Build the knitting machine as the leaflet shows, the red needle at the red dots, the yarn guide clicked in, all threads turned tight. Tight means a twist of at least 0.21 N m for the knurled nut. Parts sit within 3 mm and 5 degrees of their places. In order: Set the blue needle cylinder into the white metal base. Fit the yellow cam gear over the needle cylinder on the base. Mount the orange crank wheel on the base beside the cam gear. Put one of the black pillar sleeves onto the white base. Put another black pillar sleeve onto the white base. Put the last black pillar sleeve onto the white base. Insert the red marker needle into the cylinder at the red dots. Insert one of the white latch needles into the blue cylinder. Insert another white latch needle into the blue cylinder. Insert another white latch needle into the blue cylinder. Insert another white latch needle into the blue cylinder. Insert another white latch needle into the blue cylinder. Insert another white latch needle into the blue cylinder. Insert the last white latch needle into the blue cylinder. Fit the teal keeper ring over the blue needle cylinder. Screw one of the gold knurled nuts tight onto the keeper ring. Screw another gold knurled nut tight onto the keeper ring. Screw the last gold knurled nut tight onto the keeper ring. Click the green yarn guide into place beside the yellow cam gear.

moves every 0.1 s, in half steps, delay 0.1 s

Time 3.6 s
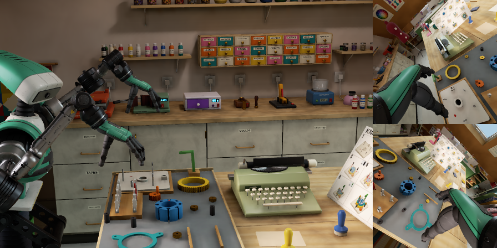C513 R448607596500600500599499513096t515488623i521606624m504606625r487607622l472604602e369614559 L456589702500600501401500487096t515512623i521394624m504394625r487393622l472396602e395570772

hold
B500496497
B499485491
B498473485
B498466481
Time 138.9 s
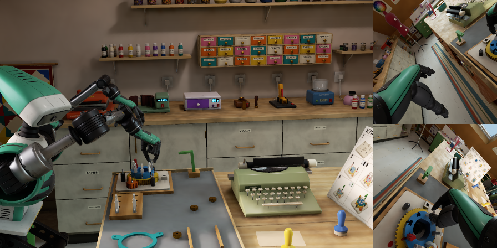C513 R462643712501600501600499502000t515536624i516556625m507545563r490543556l478541551e420586627 L432621782500600499400500494096t515512623i521394624m504394625r487393622l472396602e339620797

hold
hold
Rt502510497i502490497
R500500500t501503499i501497499
Rt500499500i500501500
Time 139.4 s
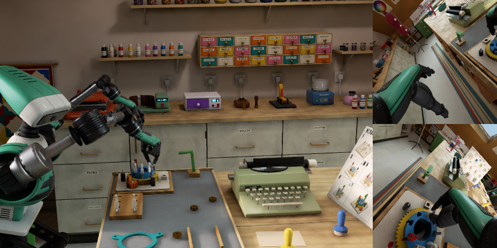C513 R462644712501600501600499502000t515536624i516556625m507545563r490543556l478541551e420587627 L432621782500600499400500494096t515512623i521394624m504394625r487393622l472396602e339620797

hold
Rt500498500i499501500
R498496500t500498500i499502500
R498478500t500495500i499506500m500500502r500499501l500499501
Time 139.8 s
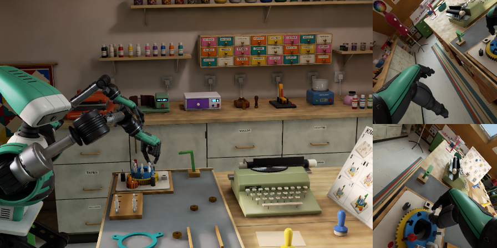C513 R462644712501600501600499502002t515534624i516558626m507545563r490543556l478541551e420587627 L432621782500600499400500494096t515512623i521394624m504394625r487393622l472396602e339620797

R498460494500502500500m500500504r500499502l501498503
R497454472500514500500m500499504r500498506l500498505e487474485
R492458446500530500500m500497505r500499504e485470473
R488476417500546500500m500498505r500497504l500500502e488472461
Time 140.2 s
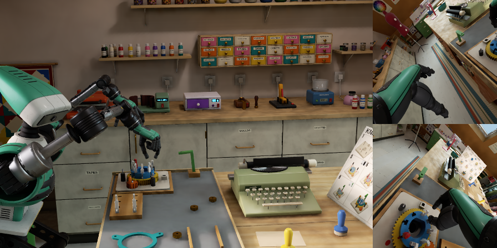C513 R462636708501600501600499495009t515530624i515564626m507544567r490541560l478539555e419584626 L432621782500600499400500494096t515512623i521394624m504394625r487393622l472396602e339620797

R485494397500556500500m499500503r500498503l501500502e490478452
R485502387500560500500m499500502r500499503e490482450
R485506387498562502500m500500502e490486450
R485504387498564502500m500500502r500500502l500500502e490488452
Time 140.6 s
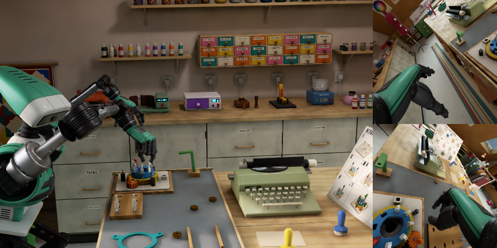C513 R459635690502600501592499461009t515529624i515565626m506543571r490539564l479539557e416579616 L432621782500600499400500494096t515512623i521394624m504394625r487393622l472396602e339620797

R483504387500564502500m500501502r500501502e490492448
R483506387500562502500l500500502e482486449
R485506385498562502500m500501501e474480451
R483504385498564502500e476486449
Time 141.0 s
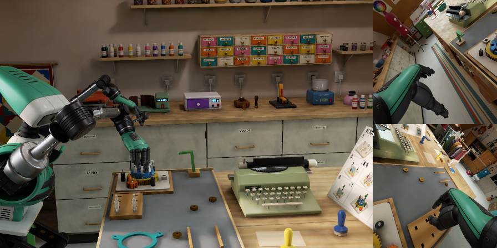C513 R456636663501600501560500420009t515529624i515565626m506543573r490540566l479539559e414576604 L432621782500600499400500494096t515512623i521394624m504394625r487393622l472396602e339620797

R483504387500564502500e481498441
R485510391500562502500
R486518403500558502500
R491528438498538502500
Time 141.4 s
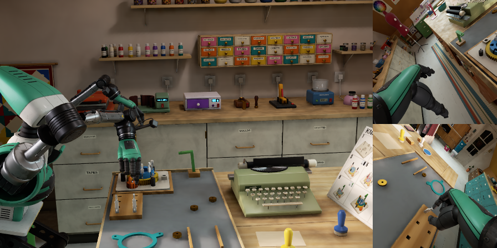C513 R453638639501600502519501402010t515529624i515565626m506543574r490540566l479539560e409575592 L432621782500600499400500494096t515512623i521394624m504394625r487393622l472396602e339620797

R495536470
R498526492
hold
hold
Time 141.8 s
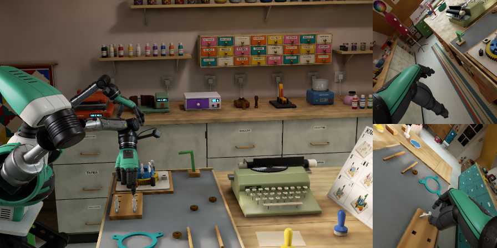C513 R452643633500600501507501400010t515529624i515565626m506543574r490540566l479539560e409578587 L432621782500600499400500494096t515512623i521394624m504394625r487393622l472396602e339620797

hold
R500510500
R500520500
R500522500
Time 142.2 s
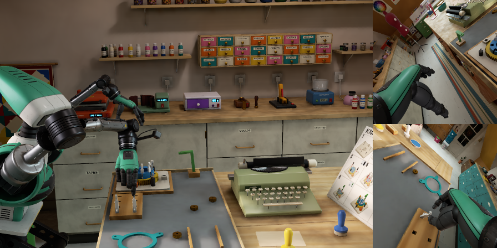C513 R452645633500600500507500400010t515529624i515565626m506543574r490540566l479539560e410578587 L432621782500600499400500494096t515512623i521394624m504394625r487393622l472396602e339620797

R500520500
hold
R498504500
hold
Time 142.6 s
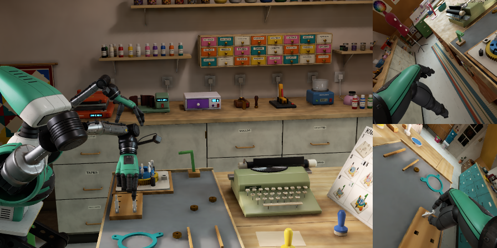C513 R452648633500600500507500400010t515529624i515565626m506543574r490540566l479539560e411580587 L432621782500600499400500494096t515512623i521394624m504394625r487393622l472396602e339620797

Rt500505500i501494500
hold
Ri500494500
Rt500504500i500494500
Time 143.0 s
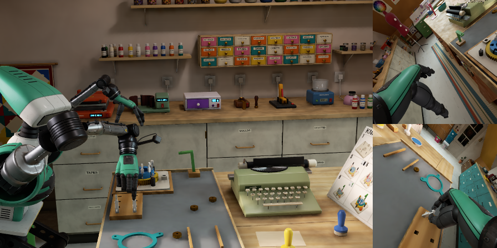C513 R452649633500600500507500400004t515533624i516560626m506543574r490540566l479539560e411580587 L432621782500600499400500494096t515512623i521394624m504394625r487393622l472396602e339620797

Rt500504500i501494500
Rt500501500i501497499
Rt500506498i501492497m500500499r500500499l500500499
Rt501512496i502488495m500500497r500500497l501500497
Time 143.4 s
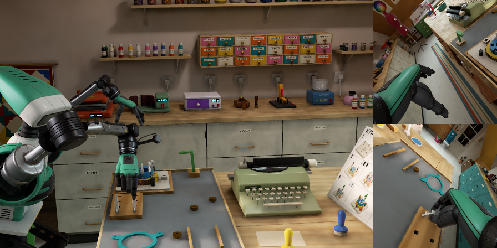C513 R452648633500600500507500400001t515534625i516557627m506543574r490540566l479539560e411580587 L432621782500600499400500494096t515512623i521394624m504394625r487393622l472396602e339620797

Rt502515494i502486494
Rt502514495m500500497r500500497l501501497
Rt502515495i502485495m500500497r500500497
Rm500500497r500500497l500500498
